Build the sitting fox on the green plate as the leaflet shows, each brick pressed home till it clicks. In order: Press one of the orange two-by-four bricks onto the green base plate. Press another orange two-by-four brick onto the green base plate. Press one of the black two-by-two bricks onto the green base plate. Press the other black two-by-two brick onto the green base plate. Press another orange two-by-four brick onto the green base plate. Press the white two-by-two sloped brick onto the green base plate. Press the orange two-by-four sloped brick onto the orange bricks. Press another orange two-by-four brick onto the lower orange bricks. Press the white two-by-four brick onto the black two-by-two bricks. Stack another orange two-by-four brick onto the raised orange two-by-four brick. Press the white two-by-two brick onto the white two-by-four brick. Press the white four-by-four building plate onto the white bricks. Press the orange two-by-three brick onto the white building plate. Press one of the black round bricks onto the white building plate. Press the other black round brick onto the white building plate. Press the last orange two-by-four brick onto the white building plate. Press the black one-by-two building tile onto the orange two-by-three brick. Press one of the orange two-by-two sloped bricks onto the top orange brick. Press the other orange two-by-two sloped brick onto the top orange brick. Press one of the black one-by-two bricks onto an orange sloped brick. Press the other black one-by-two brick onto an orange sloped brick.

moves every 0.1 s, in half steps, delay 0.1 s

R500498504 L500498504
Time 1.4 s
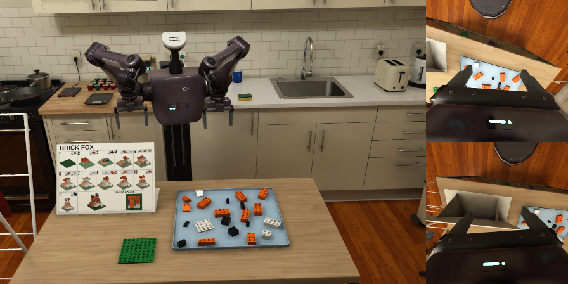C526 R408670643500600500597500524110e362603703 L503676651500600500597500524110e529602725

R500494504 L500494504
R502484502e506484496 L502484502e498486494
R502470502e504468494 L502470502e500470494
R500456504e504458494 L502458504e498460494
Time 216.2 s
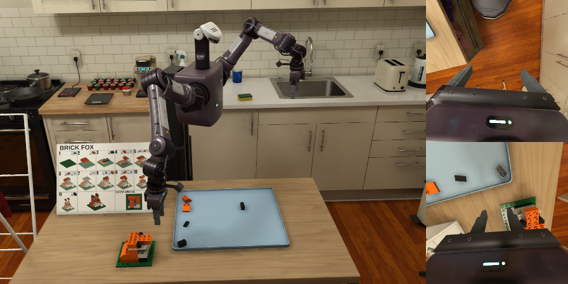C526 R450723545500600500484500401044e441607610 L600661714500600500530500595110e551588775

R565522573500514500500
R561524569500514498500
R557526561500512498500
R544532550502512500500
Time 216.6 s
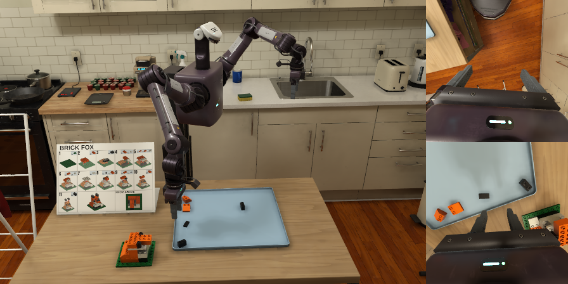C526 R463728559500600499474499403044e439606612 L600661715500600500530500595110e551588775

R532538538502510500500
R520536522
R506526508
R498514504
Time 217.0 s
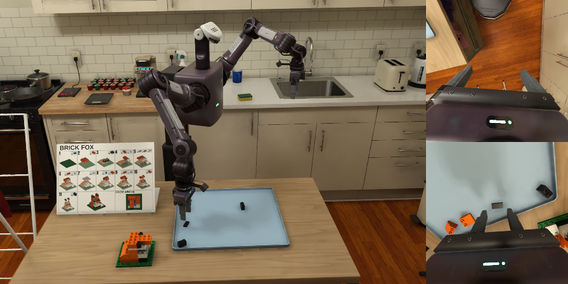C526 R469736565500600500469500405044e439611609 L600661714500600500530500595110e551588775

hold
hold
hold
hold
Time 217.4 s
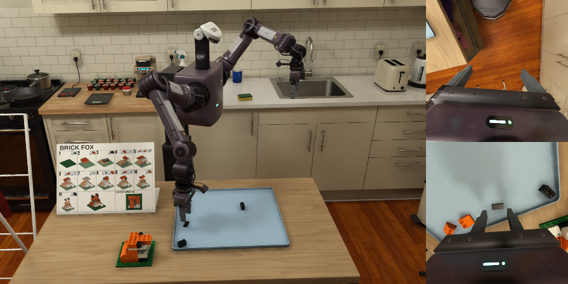C526 R469736565500600500469500405044e439611608 L600661715500600500530500595110e551588775

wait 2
R498508500
R500520498
R500528500
R498530502
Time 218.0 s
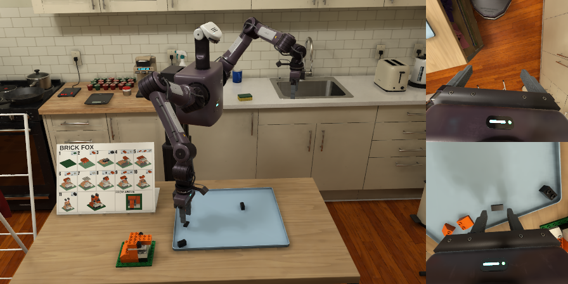C526 R469740564500600500469500405044e440614606 L600661715500600500530500595110e551588775

R498526502
R498520502
R498510502
hold
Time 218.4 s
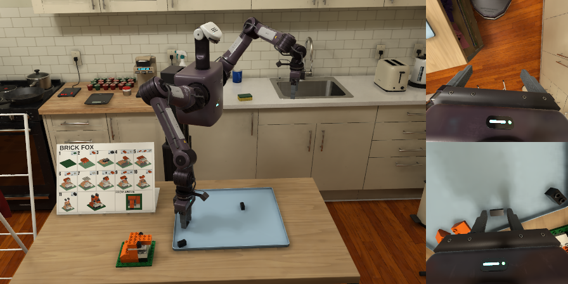C526 R469745564500600500469500405044e441616604 L600661714500600500530500595110e551588775

hold
R498498502498500500460
R498498502500500500460
R500498504500500500460
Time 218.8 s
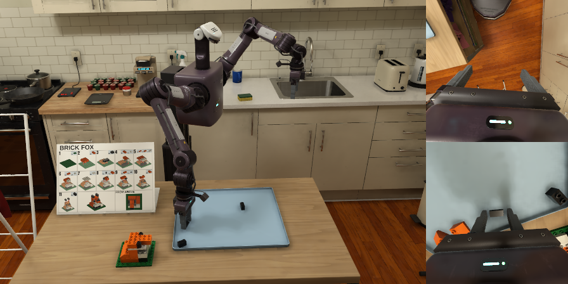C526 R469745564500600500469500405044e441616604 L600661714500600500530500595110e551588775

hold
R498498502500500500469
hold
hold
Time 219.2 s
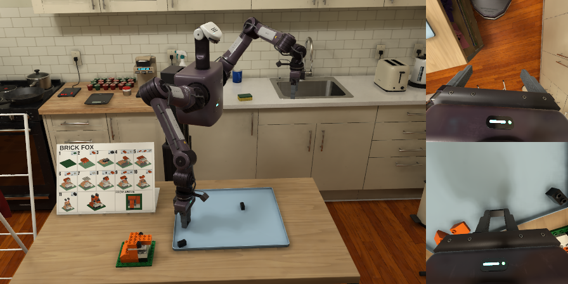C526 R469745564500600500469500405031e441616604 L600661714500600500530500595110e551588775

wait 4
R500486502
R500470502
R496448498500496500500e488476520
R490432490500492500500
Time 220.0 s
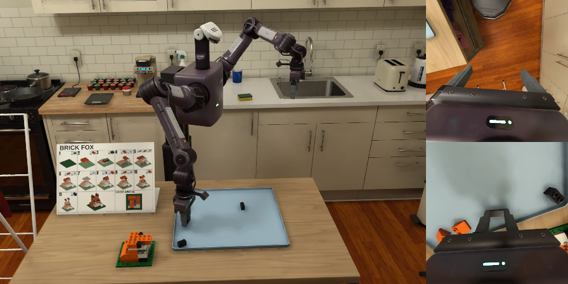C526 R469743564500600500469500405031e441615605 L600661714500600500530500595110e551588775

R474432464500488498500
R455442440500486500500
R445452423500484500500
R443462415500482500500
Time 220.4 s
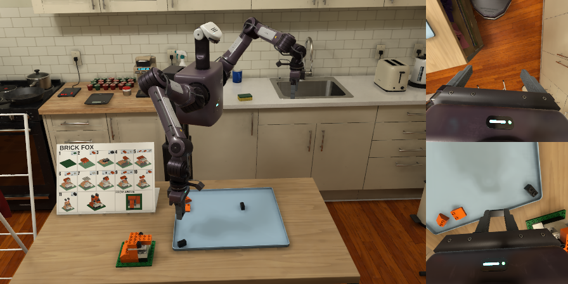C526 R464729557500600500477500403031e440608610 L600661715500600500530500595110e551588775

R441464415500482500500
R441464417498482500500
R443466421498484500500
R445470427498484500500
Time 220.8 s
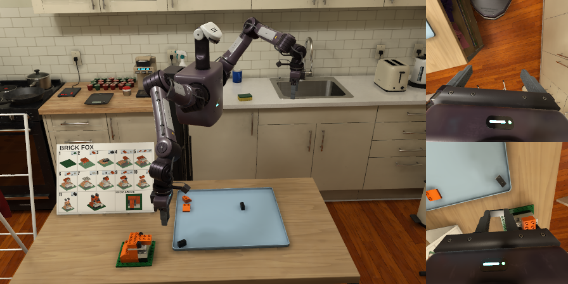C526 R451721537500600500491500400031e445610606 L600661714500600500530500595110e551588775

R453480434498486500500
R461492446500490500500
R476508466500492500500
R488516486
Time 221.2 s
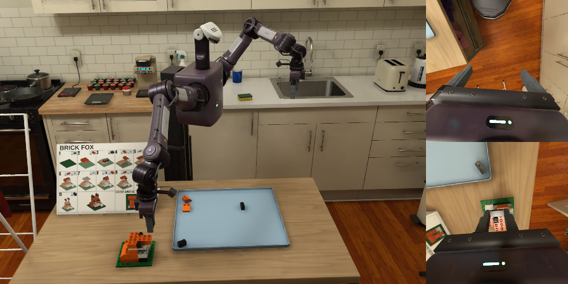C526 R441717523500600501501501400031e450618599 L600661714500600500530500595110e551588775

R496516500
R498514504
R498508504498500500500
hold
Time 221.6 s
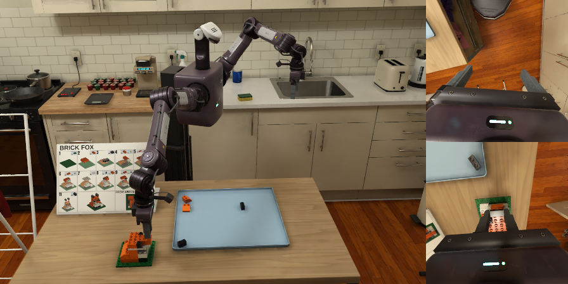C526 R440721520500600500503500400031e451623598 L600661715500600500530500595110e551588775

hold
hold
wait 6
R500500504500498500500
R500502504
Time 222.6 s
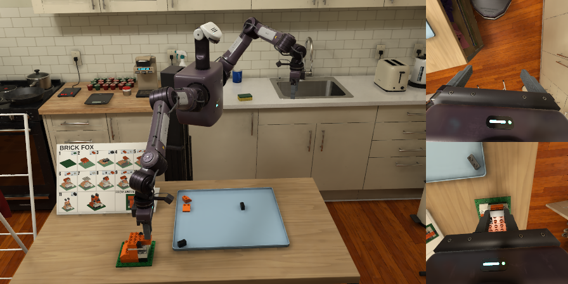C526 R439721520500600500503500400031e451623598 L600661714500600500530500595110e551588775

R500504504
R500506502
R498508502
R498508504
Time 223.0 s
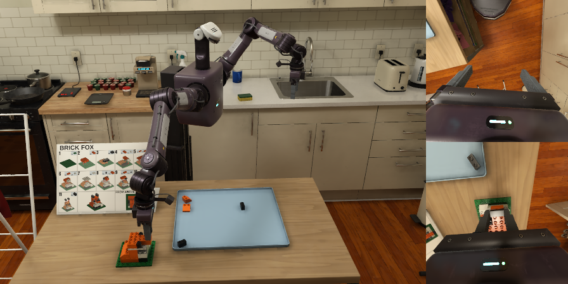C526 R440723520500600500504500400031e451624597 L600661714500600500530500595110e551588775

R498508504
R498512504
R498512504
hold
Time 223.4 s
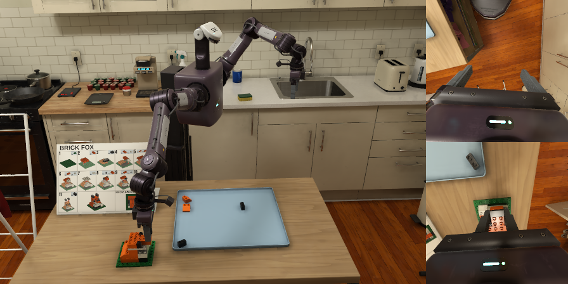C526 R440724520500600500504500400031e451625597 L600661715500600500530500595110e551588775

hold
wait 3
R498502504
R498498504500500500510
R498496504
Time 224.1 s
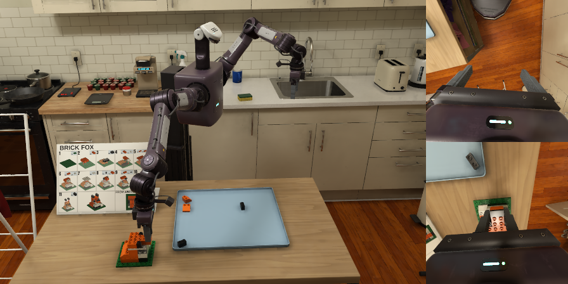C526 R440724520500600500504500400031e451625597 L600661715500600500530500595110e551588775

hold
hold
hold
hold
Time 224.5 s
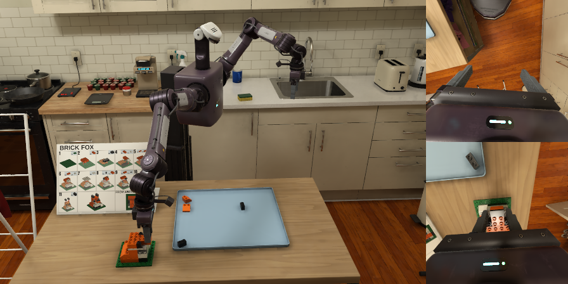C526 R439724520500600500504500400041e451624597 L600661714500600500530500595110e551588775

R500496504
R500484504
R500472506
R502458518500508500500
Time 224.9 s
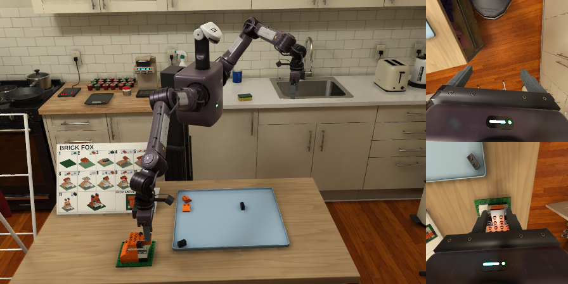C526 R440722520500600500504500400041e451623597 L600661714500600500530500595110e551588775

R508454538500518500482
R517470566500526500500e470448536
R523492590500530500500
R527506602500532500500
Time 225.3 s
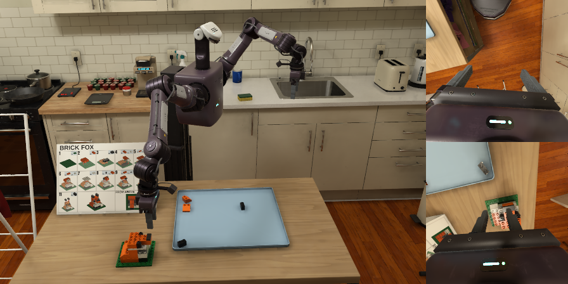C526 R443715531500600500489500401041e447613603 L600661715500600500530500595110e551588775

R529512606502532500500
R529516606502534500500
R529516606500534500500
R529516606500532498500
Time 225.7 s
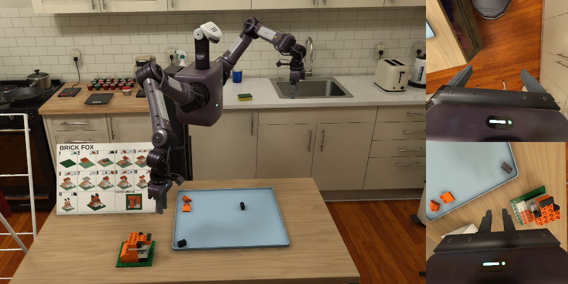C526 R449718553499600499464499407023e437604615 L600661714500600500530500595110e551588775

R531514606502532498500e460494540
R531514608502534500500
R529516606500534500500
R529516604500534500500
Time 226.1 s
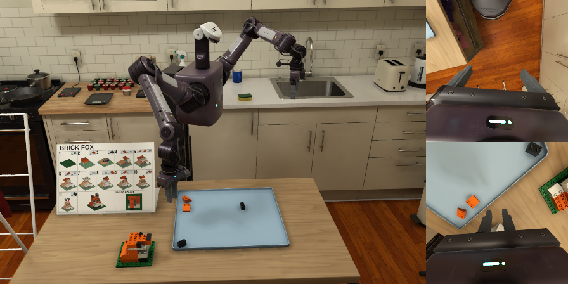C526 R456722576500600499442499419023e428602625 L600661715500600500530500595110e551588775

R529516604502532500500
R527520598502530500500
R523526586500530498500
R519538570500526498500e488524488
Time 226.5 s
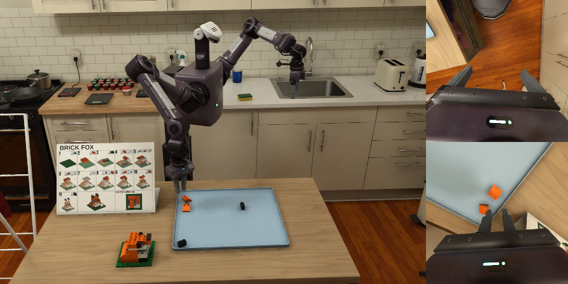C526 R463726597500600500424499435023e424601631 L600661715500600500530500595110e551588774

R514546552500522500500
R506542528500514500500
R502530508
R500514502
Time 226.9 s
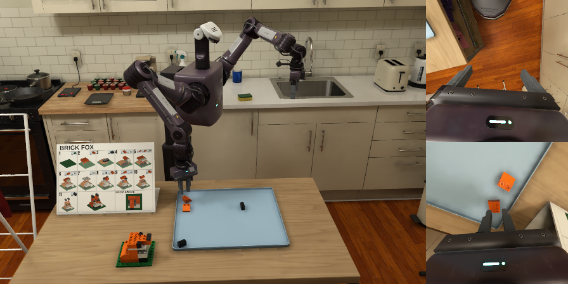C526 R465736606500600500416500446023e423607626 L600661714500600500530500595110e551588774

hold
R498498504500500500500
hold
hold
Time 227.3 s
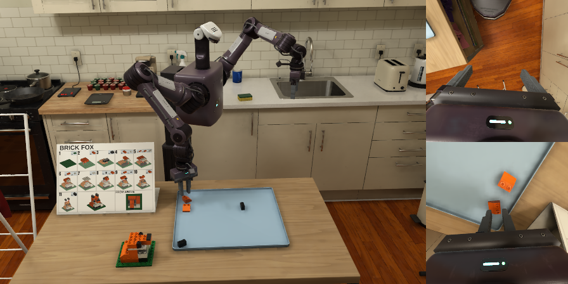C526 R465736606500600500416500446023e423608625 L600661715500600500530500595110e551588775

hold
hold
R498498502
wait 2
R498508502
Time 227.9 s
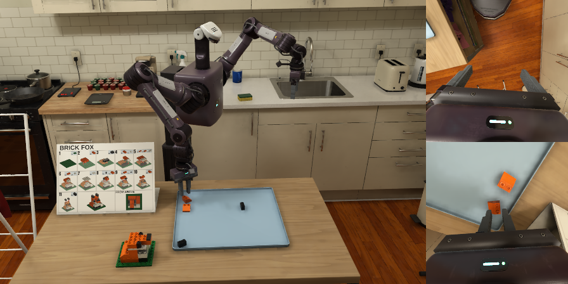C526 R465736606500600500416500446023e423608625 L600661714500600500530500595110e551588774

R498516500
R500520500500498500500
R498518500
hold
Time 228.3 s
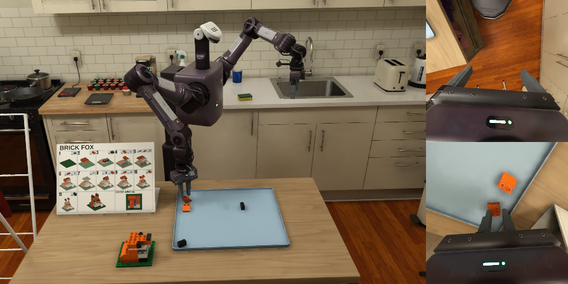C526 R465740606500600500416500445023e424610622 L600661714500600500530500595110e551588774

hold
R500498504
R500498504500500500477
hold
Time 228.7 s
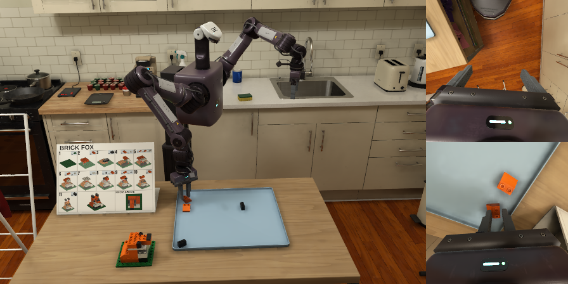C526 R465741606500600500416500445023e424610621 L600661715500600500530500595110e551588775

hold
hold
R498500502
hold
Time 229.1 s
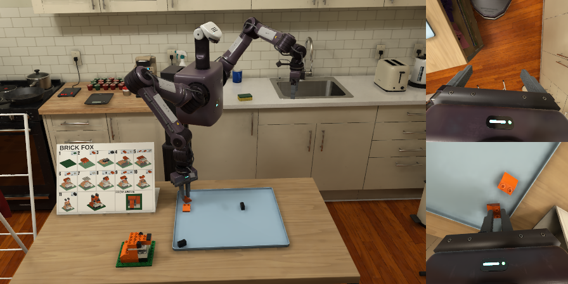C526 R465741606500600500416500445009e424610621 L600661714500600500530500595110e551588774

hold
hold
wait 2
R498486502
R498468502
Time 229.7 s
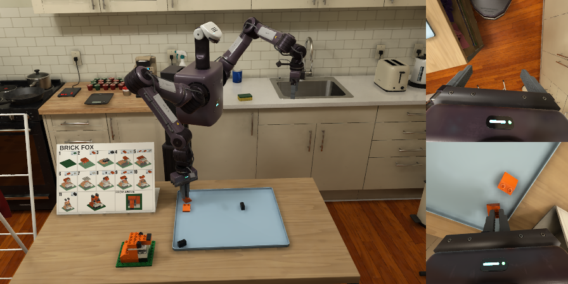C526 R465740606500600500416500445008e424609622 L600661714500600500530500595110e551588774

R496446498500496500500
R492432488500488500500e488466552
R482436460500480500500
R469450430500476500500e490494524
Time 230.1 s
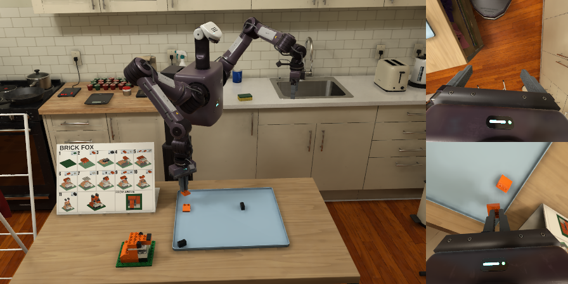C526 R464728603500600500420500440008e422604630 L600661715500600500530500595110e551588775

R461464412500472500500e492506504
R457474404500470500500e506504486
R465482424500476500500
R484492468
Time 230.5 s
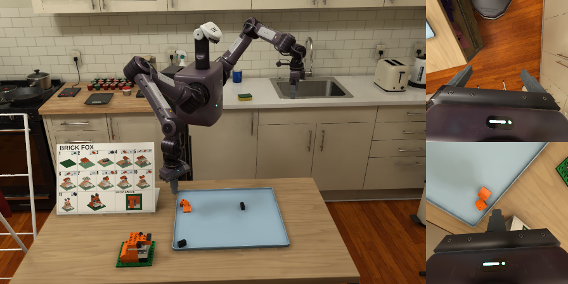C526 R456721584500600500434500425000e422603632 L600661714500600500530500595110e551588774

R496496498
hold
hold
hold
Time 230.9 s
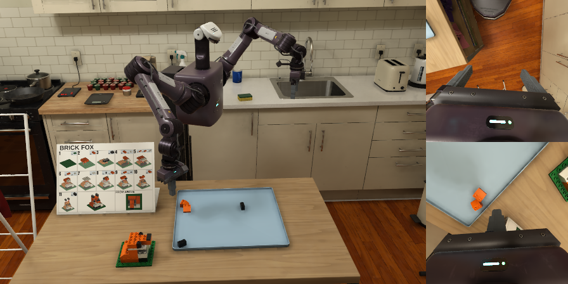C526 R455721582500600500436500423000e422603631 L600661715500600500530500595110e551588775

hold
R502504508500512500523
R506508516500526500500
R508510522500532500500
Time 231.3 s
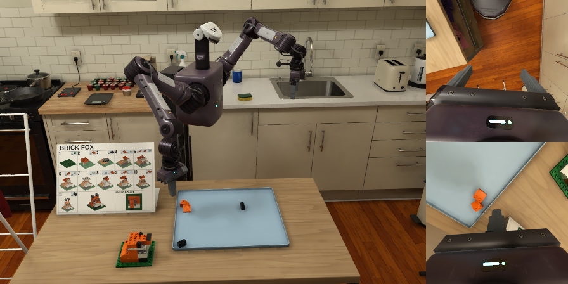C526 R456722583500600500429500430000e422604631 L600661714500600500530500595110e551588774

R508512524500536500500
R508512524500538500500
R508512522500538500500
R508514522500536500500
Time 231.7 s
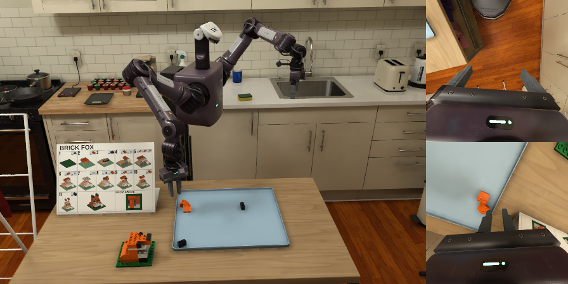C526 R457724587500600500414500449023e420606631 L600661715500600500530500595110e551588774

R508514522500536500500
R510512522498536500500
R510512524498538500500
R508514522500538500500e490520494
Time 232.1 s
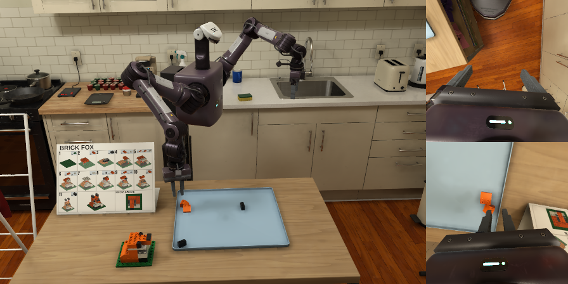C526 R460728591500600500403500475023e419608630 L600661714500600500530500595110e551588774

R508514522500536500500
R508514522500536500500
R508514522500538500500
R506516520500538500500
